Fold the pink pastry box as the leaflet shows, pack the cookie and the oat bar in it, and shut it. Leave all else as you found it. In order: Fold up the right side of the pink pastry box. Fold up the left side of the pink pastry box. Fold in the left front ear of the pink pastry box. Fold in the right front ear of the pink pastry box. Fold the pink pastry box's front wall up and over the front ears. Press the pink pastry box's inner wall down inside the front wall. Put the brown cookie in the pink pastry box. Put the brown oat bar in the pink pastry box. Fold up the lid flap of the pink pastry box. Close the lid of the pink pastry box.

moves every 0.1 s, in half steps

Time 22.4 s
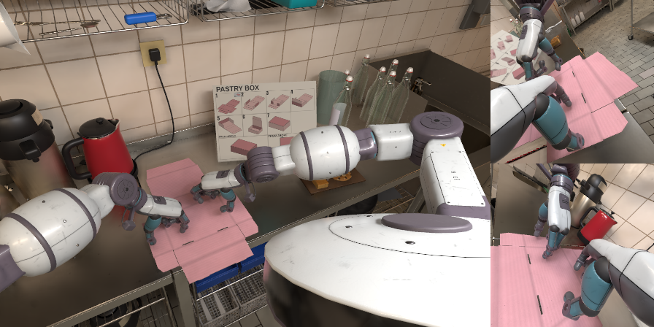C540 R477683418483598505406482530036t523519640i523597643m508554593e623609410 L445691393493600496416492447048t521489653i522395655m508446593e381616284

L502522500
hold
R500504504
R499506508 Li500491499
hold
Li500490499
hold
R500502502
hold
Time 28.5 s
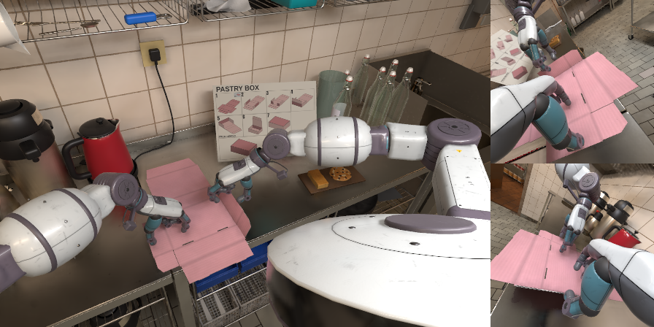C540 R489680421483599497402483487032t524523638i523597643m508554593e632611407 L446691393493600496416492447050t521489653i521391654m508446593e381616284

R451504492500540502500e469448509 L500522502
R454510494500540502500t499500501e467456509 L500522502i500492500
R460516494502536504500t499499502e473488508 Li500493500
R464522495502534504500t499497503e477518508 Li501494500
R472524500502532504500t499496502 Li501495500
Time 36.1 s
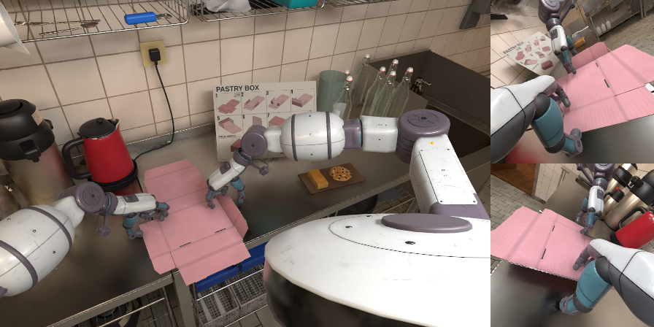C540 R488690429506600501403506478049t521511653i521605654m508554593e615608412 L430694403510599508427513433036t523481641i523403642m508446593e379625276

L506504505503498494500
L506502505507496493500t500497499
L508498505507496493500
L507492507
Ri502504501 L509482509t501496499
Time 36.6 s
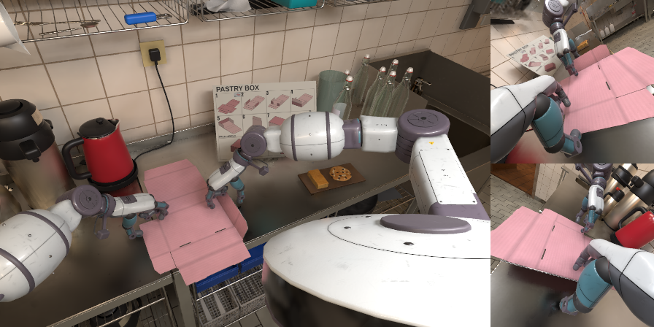C540 R487690429506600501403506478048t521511653i521604654m508554593e615608412 L430693403513598512428518433038t522482642i523403642m508446593e379626274

L513472511t502495498
L519468512
L525466516t502494497
Ri501506500 L530468521500494498500e501474514
R502524498501498492500 L536472525500488498500t502493497e501472514
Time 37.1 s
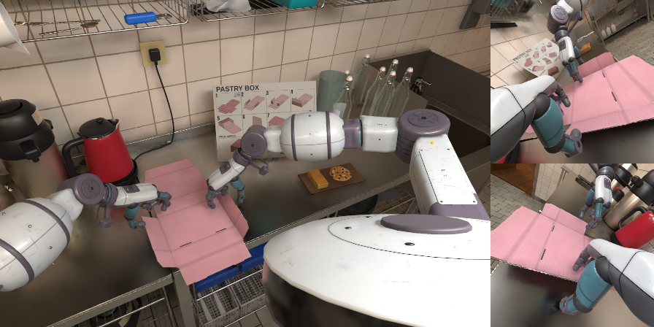C540 R488690429506600501403506478048t521511653i521603655m508554593e615608412 L433685405513598512429518432037t523482641i523403642m508446593e379623275

L542482530500476498500
Ri502507500 L543494536500466498500
Ri502507500 L539506536502460498500
Ri502507500 L533514533502460498500t500501502
L526520528502462498500t499503503e506470523
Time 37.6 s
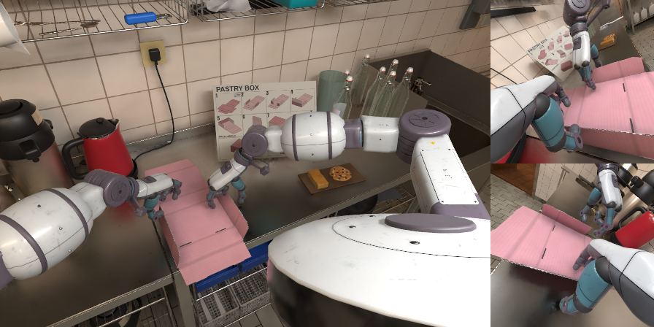C540 R488690429506600501403506478049t521511653i521606655m508554593e615608412 L443681413509599514453517414030t525474638i523403642m508446593e379614280

L522522526502466498500t498505503
L516522521502470500500t498505502
R500522498 L513518517502474500500t497503502
L507514511502484500500t498503501
hold
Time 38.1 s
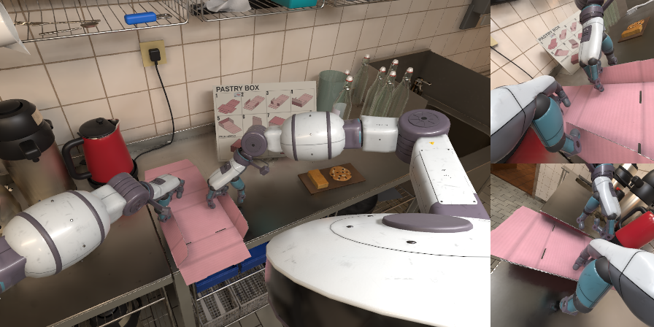C540 R488690429506600501403506478049t521511653i522605654m508554593e615608412 L446685416506598517471518406036t521481641i523403642m508446593e381613285

L498504502502498500500t501501500
L498504502
Lt502500500
hold
Lt502500500
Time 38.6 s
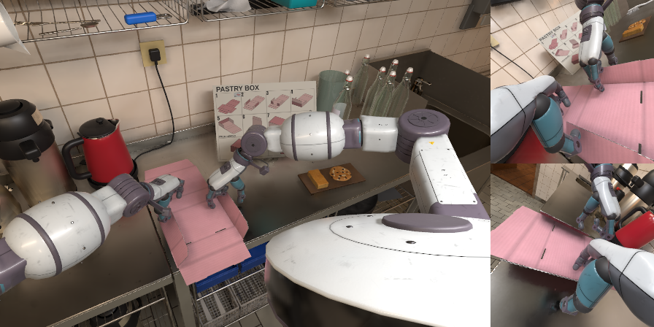C540 R488690429506600501403506478048t521511653i522605655m508554593e615608412 L446685416506598517472518406037t522482641i523403642m508446593e381613285

hold
L498504502t502499499
Ri501507500
L498504504
Ri501508500
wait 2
Ri500508500 L482502472502514498500t500503505i499497505
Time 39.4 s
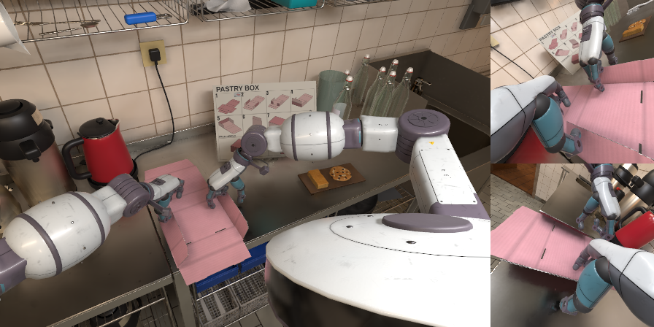C540 R488690429506600501403506478049t521511653i522605654m508554593e615608412 L446685416506598517472518406036t523481640i523403642m508446593e381613285

L469502439504526498500t499505509i498494511e480488430
L472500407506526497500t499505511i499496510e475488401
L496500391504518496500t501500507i500498505e479494400
L520506385500510498500t501500504i500498502e483502402
L540508393t501502501i500498501e487504415
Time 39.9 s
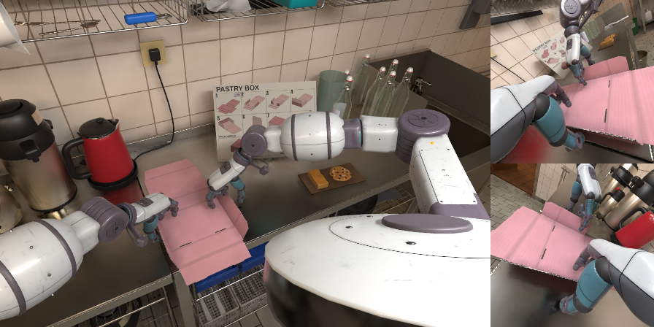C540 R488690429506600501403506478048t521511653i521605655m508554593e615608412 L444685394510598520457522412044t523486653i521396654m508446593e376612263

L556512411t500504501
Ri501509500 L564516435t499503500
L562512475t498502500
L555508511
L547504540t499500500
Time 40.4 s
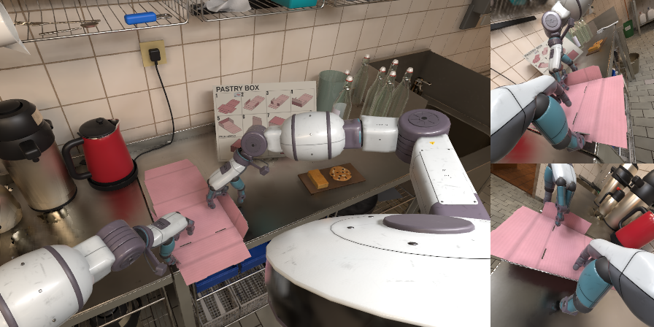C540 R488690429506600502403507478049t521511653i521605655m508554593e615608412 L459687382510598519457522412049t521490653i521395655m508446593e375616259

L539504556e511504575
L520502568e510496569
L497502574e512492563
L470502570
L455498556t500498500
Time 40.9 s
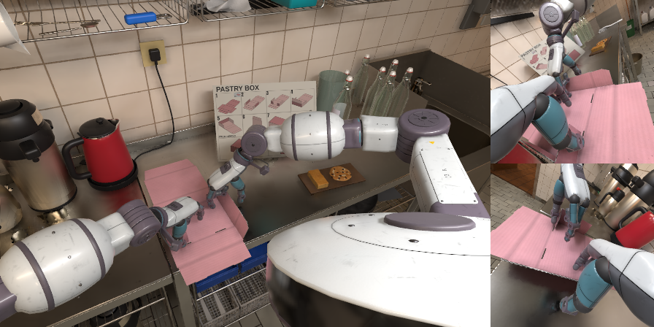C540 R488690429506600501403506478049t521511653i521605655m508554593e615608412 L462687397510598518456521412050t521490653i521395655m508446593e378615275

L465476533
L487448515
Ri501509500 L502420500500504502500e499452494
L500410496494506503500
R500522498 L478430504485514511500t500501500
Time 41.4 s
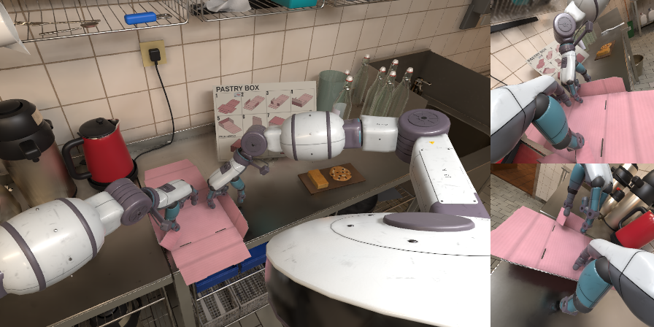C540 R488690429506600501403506478049t521511653i521605655m508554593e615608412 L459673401509598518454520413048t521489653i521395655m508446593e378606275

L457466510477522516500
L446492515472526518500
L446502515472528518500
L450504516474526518500
L457504514477524516500
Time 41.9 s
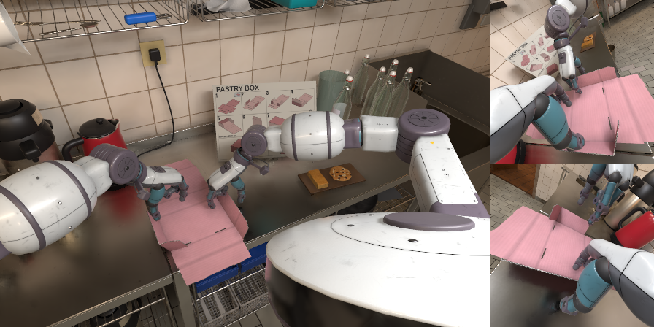C540 R488690429506600501403506478049t521511653i522605655m508554593e615608412 L448668402498600499438498422049t521490653i521395655m508446593e381600285

L473502510483514511500
L488504505492506505500
hold
Ri500509499
hold
hold
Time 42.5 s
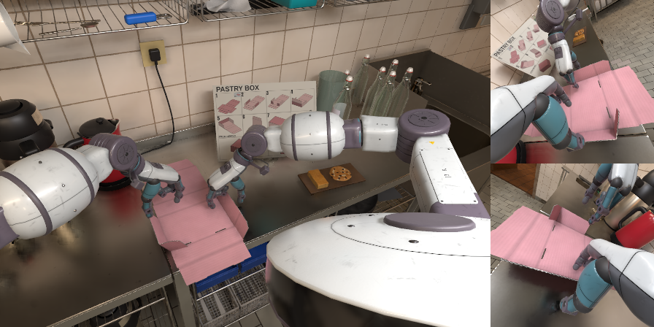C540 R488690429506600501403506478049t521511653i521605655m508554593e615608412 L444668403491599490432487428049t521490653i521395655m508446593e383599289

hold
Lt500502501i501496501m500500505
Lt500510501i503488501m499496524
Lt500518500i506481500m498469550
Lt500520498i507482498m498441551
Li506489498m499432532
